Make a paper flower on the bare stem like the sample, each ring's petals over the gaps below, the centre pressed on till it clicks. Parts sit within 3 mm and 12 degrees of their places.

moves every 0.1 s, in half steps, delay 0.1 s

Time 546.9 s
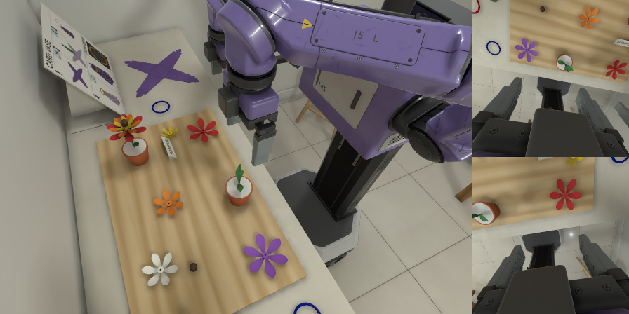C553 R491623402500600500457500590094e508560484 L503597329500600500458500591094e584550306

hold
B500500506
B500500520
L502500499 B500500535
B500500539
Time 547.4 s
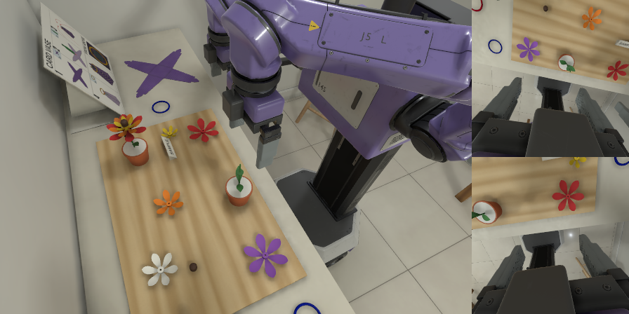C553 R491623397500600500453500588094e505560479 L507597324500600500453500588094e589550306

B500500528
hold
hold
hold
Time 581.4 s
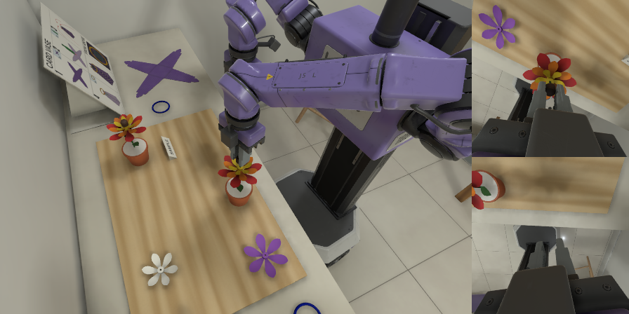C553 R503631396500600500439500579020e500564479 L502637347500600500432500573018e574555314

R500500500
hold
hold
L500502500
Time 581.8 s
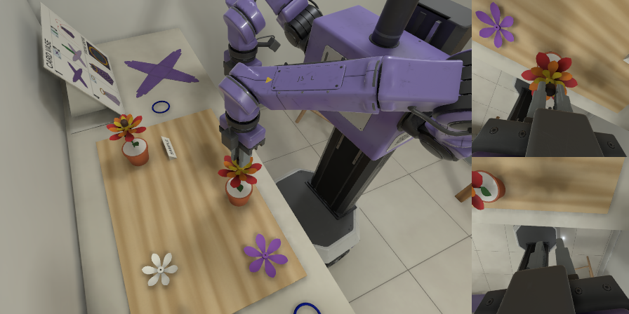C553 R503631396499600500439500579020e500564480 L502637347500600500432500573018e574555314

L499504498
L501508497
L502508499
L500510500
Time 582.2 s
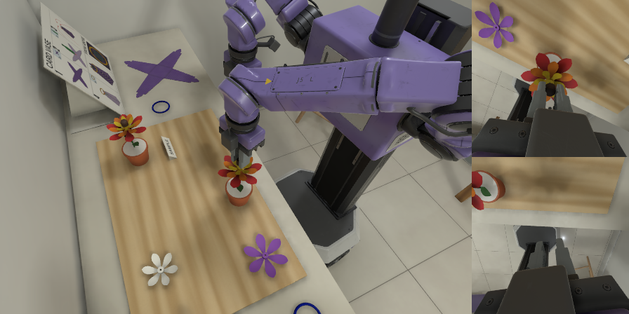C553 R503631396500600500439500579020e500564480 L502638347500600500432500573018e574555314

L500508500
L500510500
L500508500
L500510500
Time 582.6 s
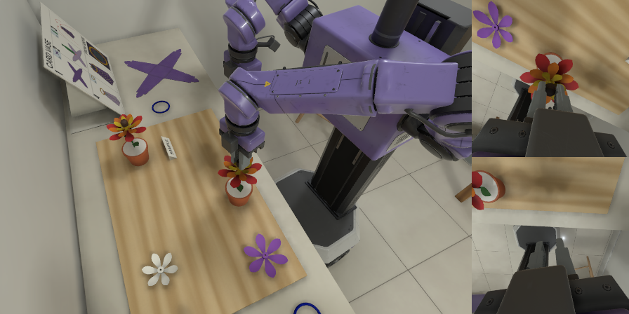C553 R503631396500600500439500579020e500564480 L502640347500600500432500573018e573556314

L500510500
L500512500
hold
L500500500
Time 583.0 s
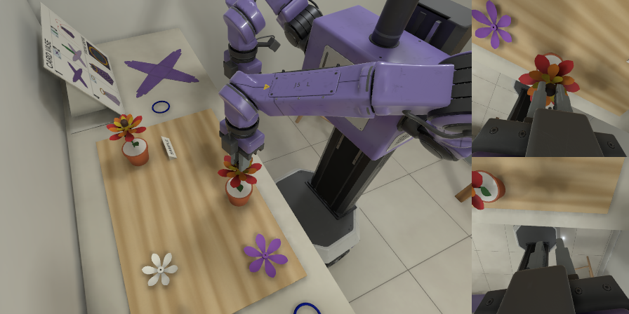C553 R503631396499600500439500579020e500564480 L502641347500600500432500573018e573556314

hold
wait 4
L500504500
L500508500498500501500
L500510500
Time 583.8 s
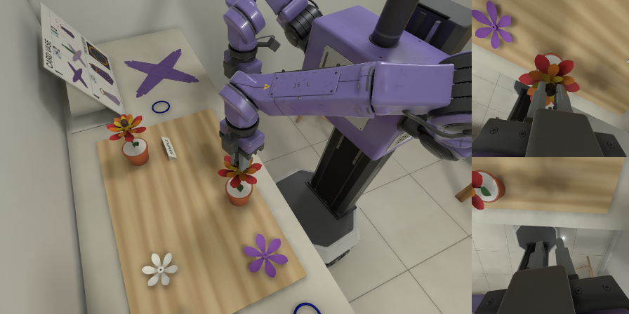C553 R503631396499600500439500579020e500564480 L502641347500600500432500573018e573556314

L500514500
L500518500
L499520498
hold
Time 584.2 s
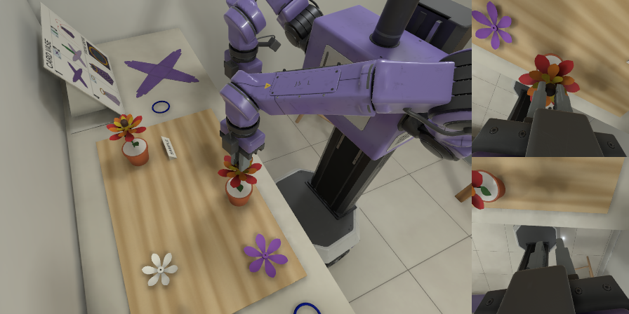C553 R503631396499600500439500579020e500564479 L502642347499600499432500573018e573556315

hold
hold
L500510500502500499500
L500502500503500497500
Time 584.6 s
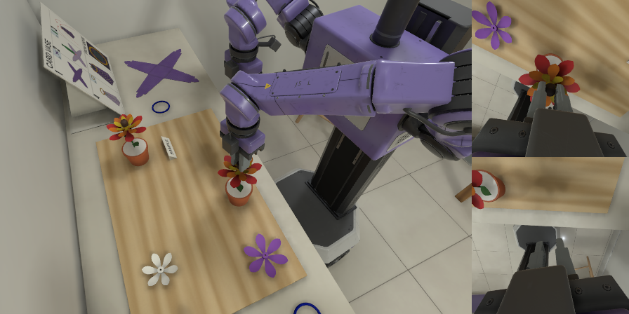C553 R503631396499600500439500579020e500564480 L502642347499600499432500573018e573556315

L500500500
L500500500501500497510
L502500499500500500507
L502494499
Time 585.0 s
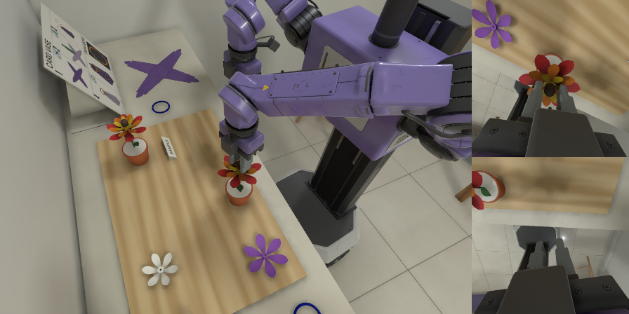C553 R503631396500600500439500579020e500564480 L502642347501600500432500573025e573556314

L504468500
L511438500
L532412499e550468495
L556404499500500500536e571464488
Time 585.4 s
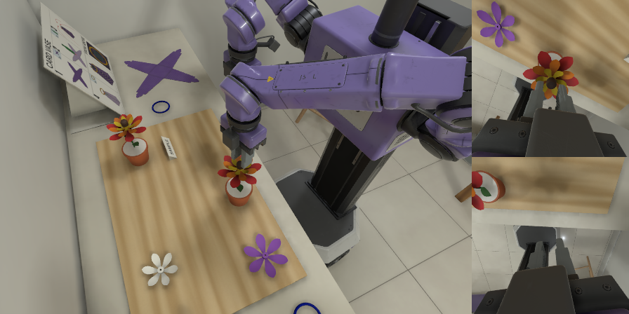C553 R502631396500600500439500579020e500564480 L504632347500600500432500573025e578552315

L578408499e585464485
L584424498e588470486
L574458498e568480485
L553490501e545492487
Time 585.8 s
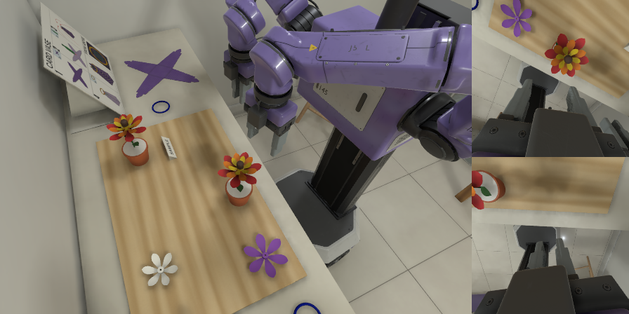C553 R503631396500600500439500579020e500564480 L518618346499600500432499573061e593547312

L529508501
hold
hold
hold
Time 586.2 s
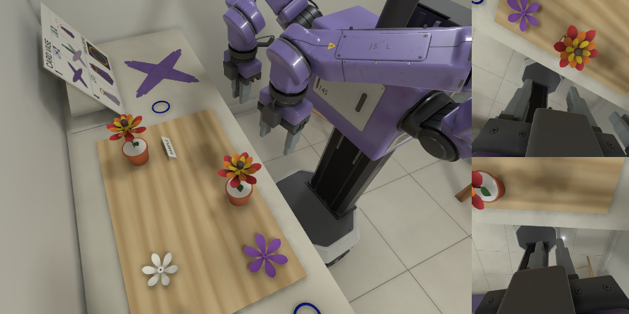C553 R502631396500600500439500579020e500564480 L522619346500600500432500573061e596546311

hold
hold
hold
hold
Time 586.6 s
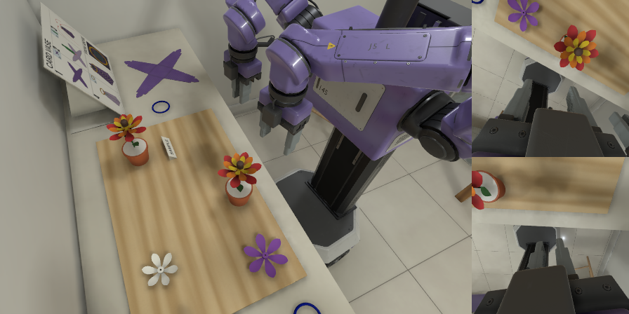C553 R503631396500600500439500579020e500564480 L522619346500600500432500573061e595546311

hold
hold
hold
hold
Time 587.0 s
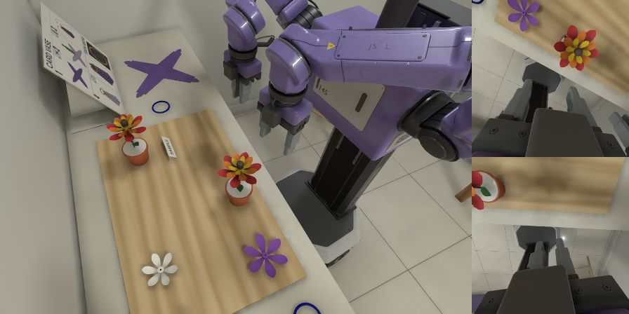C553 R503631396500600500439500579020e500564480 L522619346500600500432500573061e595546311

done
